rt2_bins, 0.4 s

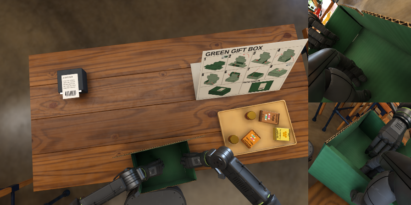R 455 -209 827, 0 1 -100, -11 99 1, 16, tips 13 30 101, 18 58 104, 3 59 104, -11 58 102, -23 58 92. L 447 -48 796, 13 -2 -99, 0 100 -2, 13, tips 12 -26 104, 18 -53 106, 4 -52 105, -11 -53 102, -24 -54 92. Base. Camera 588 -64 1851, 16 -2 -99, -13 -99 0

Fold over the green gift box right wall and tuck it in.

0 128 129 135 141 128 127 255 128 125 130 129 130 129 128 128 128 128 129 128 128 128 128 128 128 128 128 128 128 195 128 128 128 128 128 128 128 128 128 128 128 128 128 128 128 128 128 128
